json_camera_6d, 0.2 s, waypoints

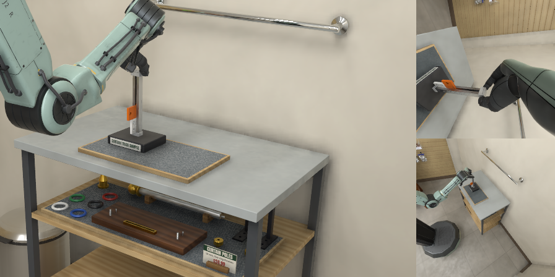R -181 -176 1497, 29 43 85, -86 -27 44, 10, tips 19 36 149, 21 77 149, 8 54 76, -14 52 67. Camera 551, 5 -94 -33
{"arm": {"position": [-0.181, -0.176, 1.497], "rotation": [-0.420, 0.859, -0.292, -0.858, -0.272, 0.435], "gripper": 0.010, "thumb": [0.019, 0.036, 0.149], "index": [0.021, 0.077, 0.149], "middle": [0.008, 0.054, 0.076], "ring": [-0.014, 0.052, 0.067]}}

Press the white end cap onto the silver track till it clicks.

{"arm": {"position": [-0.181, -0.172, 1.498], "rotation": [-0.429, 0.856, -0.289, -0.860, -0.289, 0.421], "gripper": 0.000, "thumb": [0.020, 0.050, 0.145], "index": [0.023, 0.063, 0.146], "middle": [0.008, 0.054, 0.076], "ring": [-0.014, 0.052, 0.067]}}
